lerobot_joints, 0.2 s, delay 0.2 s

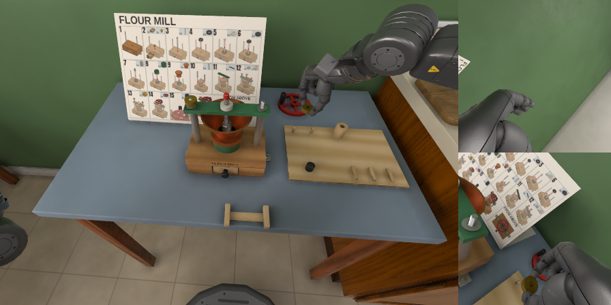R joints 111 48 -99 104 -101 58 -144, 552 -159 952, 1 0 -100, 91 42 1, 11, tips 16 28 124, 16 64 125, 6 45 63, -10 43 56, -22 42 51. L joints -36 50 25 133 -103 -58 -41, 309 441 1122, 0 0 100, -97 -26 0, 96, tips 15 11 123, 21 -104 125, 4 -105 125, -12 -105 122, -28 -103 103. Torso joints 214. Base. Head 4 45. Camera 131 6 1293, 62 4 -79, 6 -100 -1
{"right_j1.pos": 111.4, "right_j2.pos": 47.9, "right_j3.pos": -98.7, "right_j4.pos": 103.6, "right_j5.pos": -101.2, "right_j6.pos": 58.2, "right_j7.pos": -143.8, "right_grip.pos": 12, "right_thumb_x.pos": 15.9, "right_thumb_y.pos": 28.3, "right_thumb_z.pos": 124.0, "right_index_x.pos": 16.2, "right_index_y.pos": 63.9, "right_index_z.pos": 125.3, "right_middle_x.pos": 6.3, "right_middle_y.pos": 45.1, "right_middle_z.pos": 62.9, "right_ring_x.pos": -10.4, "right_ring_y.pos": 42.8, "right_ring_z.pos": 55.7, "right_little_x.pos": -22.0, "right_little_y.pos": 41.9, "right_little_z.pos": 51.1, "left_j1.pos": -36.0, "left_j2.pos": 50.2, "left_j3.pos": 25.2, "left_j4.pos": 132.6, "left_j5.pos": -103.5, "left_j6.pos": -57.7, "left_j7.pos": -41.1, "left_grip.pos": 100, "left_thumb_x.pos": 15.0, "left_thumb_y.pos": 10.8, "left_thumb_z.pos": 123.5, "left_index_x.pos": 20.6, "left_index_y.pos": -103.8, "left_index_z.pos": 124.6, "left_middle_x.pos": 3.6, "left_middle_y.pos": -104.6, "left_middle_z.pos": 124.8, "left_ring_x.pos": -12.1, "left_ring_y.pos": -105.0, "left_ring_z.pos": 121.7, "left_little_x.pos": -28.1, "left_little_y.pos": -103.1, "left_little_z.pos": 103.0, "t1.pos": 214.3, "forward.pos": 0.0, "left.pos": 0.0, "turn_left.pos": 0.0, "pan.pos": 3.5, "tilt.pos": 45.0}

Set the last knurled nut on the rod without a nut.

{"right_j1.pos": 118.3, "right_j2.pos": 40.5, "right_j3.pos": -95.9, "right_j4.pos": 102.9, "right_j5.pos": -94.8, "right_j6.pos": 64.1, "right_j7.pos": -141.3, "right_grip.pos": 0, "right_thumb_x.pos": 18.6, "right_thumb_y.pos": 45.3, "right_thumb_z.pos": 119.0, "right_index_x.pos": 18.2, "right_index_y.pos": 47.7, "right_index_z.pos": 120.1, "right_middle_x.pos": 6.3, "right_middle_y.pos": 45.4, "right_middle_z.pos": 63.0, "right_ring_x.pos": -10.8, "right_ring_y.pos": 43.2, "right_ring_z.pos": 55.3, "right_little_x.pos": -21.7, "right_little_y.pos": 42.1, "right_little_z.pos": 51.2, "left_j1.pos": -36.0, "left_j2.pos": 50.2, "left_j3.pos": 25.5, "left_j4.pos": 132.8, "left_j5.pos": -103.3, "left_j6.pos": -57.6, "left_j7.pos": -41.1, "left_grip.pos": 100, "left_thumb_x.pos": 15.3, "left_thumb_y.pos": 10.6, "left_thumb_z.pos": 123.5, "left_index_x.pos": 20.9, "left_index_y.pos": -104.2, "left_index_z.pos": 124.3, "left_middle_x.pos": 3.6, "left_middle_y.pos": -105.2, "left_middle_z.pos": 125.0, "left_ring_x.pos": -12.1, "left_ring_y.pos": -105.0, "left_ring_z.pos": 121.7, "left_little_x.pos": -28.0, "left_little_y.pos": -102.9, "left_little_z.pos": 103.7, "t1.pos": 213.4, "forward.pos": 0.1, "left.pos": 0.0, "turn_left.pos": 0.0, "pan.pos": 3.6, "tilt.pos": 45.0}
